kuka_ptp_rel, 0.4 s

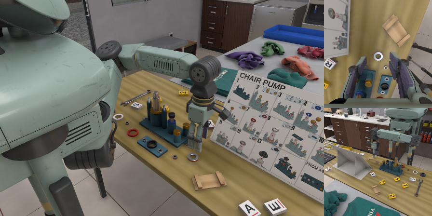R joints -49 106 71 130 66 93 -6, 541 -120 97, 0 -1 -100, -98 -19 0, 59. Torso joints 578. Base. Camera 52 -452 598, 58 61 -54, 71 -70 -2

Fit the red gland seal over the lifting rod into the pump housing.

PTP_REL {A1 -17.83, A2 -5.31, A3 -4.70, A4 6.09, A5 -0.14, A6 4.79, A7 9.18}
SET_torso({t1 -0.9})
